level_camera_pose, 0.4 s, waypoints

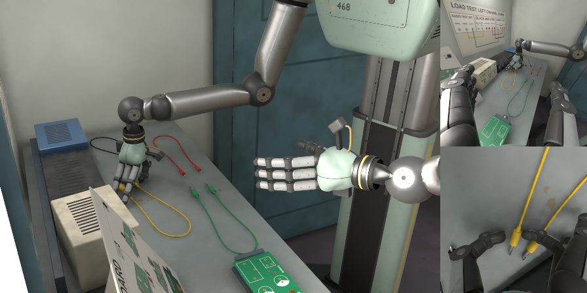R -240 686 1100, -2 100 -2, -37 -3 -93, 24, tips 0 -22 129, 23 103 129, 0 20 131, -23 96 135. L 126 409 752, -77 17 62, 63 0 78, 126, tips 0 76 145, 23 -74 147, 0 -74 147, -23 -74 147. Base. Camera 691, 0 45 89, 100 0 0
R440672525498600498463497407024t500500500i500500500m500500500r500500500 L532602438423517562563500578126t500500500i500500500m500500500r500500500 B500500500

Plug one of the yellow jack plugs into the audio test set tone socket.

R440673525t500499500i500501500r500505495
